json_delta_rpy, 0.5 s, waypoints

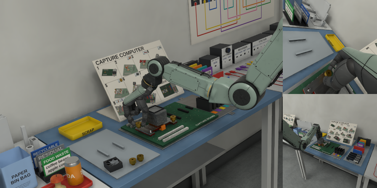R 709 208 853, -4 -5 -100, 89 44 -5, 14, tips 21 33 148, 21 77 150, 8 54 84, -14 50 75. Base. Camera -389 1007 1493, 74 -56 -36, -63 -76 -11

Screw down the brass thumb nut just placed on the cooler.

{"arm": {"position": {"x": 0.2, "y": 0.0, "z": 0.5}, "grip": 0.00, "thumb": {"thumb_x": -17.3, "thumb_y": 10.8, "thumb_z": 0.2}, "index": {"index_x": 16.4, "index_y": -10.5, "index_z": -0.3}, "middle": {"middle_x": 0.0, "middle_y": -0.1, "middle_z": -0.8}, "ring": {"ring_x": 0.0, "ring_y": 0.0, "ring_z": 0.1}}, "base": {"forward": -0.1, "left": 0.0, "turn_left": 0.0}}
